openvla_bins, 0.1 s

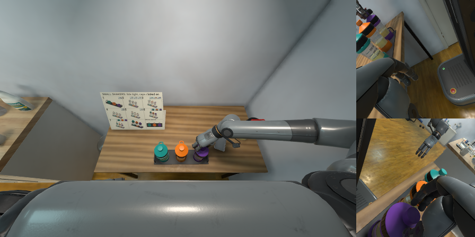R 138 161 666, 1 53 85, -97 22 -13, 43, tips 17 17 123, 26 76 125, 6 77 125, -13 40 66. L -362 403 673, 0 53 85, -97 21 -14, 80, tips 17 2 124, 28 -95 125, 6 -95 125, -17 -96 121. Base. Head 0 58. Camera 1650, 0 -53 -85

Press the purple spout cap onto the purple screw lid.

128 128 128 128 128 128 114 128 128 128 128 128 128 128 128 128 128 128 128 128 128 128 128 128 128 214 128 128 128 128 128 128 128 128 128 128 128 128 128 128 128 128 128
